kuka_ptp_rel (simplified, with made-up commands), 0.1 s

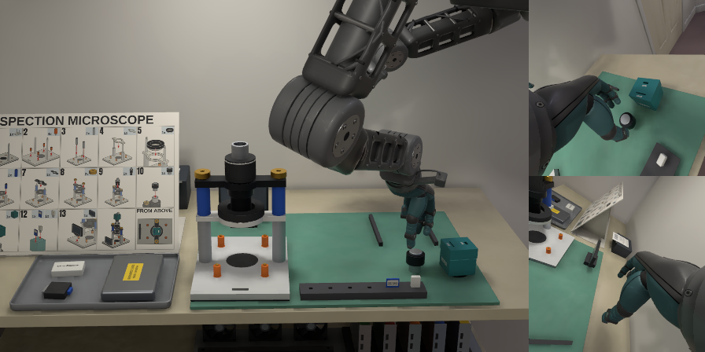R joints 30 49 -69 107 20 -46 45, 458 -149 198, 0 0 -100, 91 42 0, 54, tips 15 -1 124, 15 94 125, 6 43 74, -10 41 66. L joints 13 34 -86 104 15 -35 3, 171 -19 88, 0 0 -100, -18 98 0, 53, tips 15 -13 124, 24 -81 126, 6 -81 125, -10 -40 66. Torso joints 627. Base. Camera -452 1187 701, 60 -72 -35, -77 -64 -1

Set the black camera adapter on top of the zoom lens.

R: GRIP(54.4)
L: PTP_REL {A1 -0.11, A2 -0.49, A3 -0.11, A4 -1.47, A5 0.02, A6 0.98, A7 -0.21}
L: GRIP(52.9)
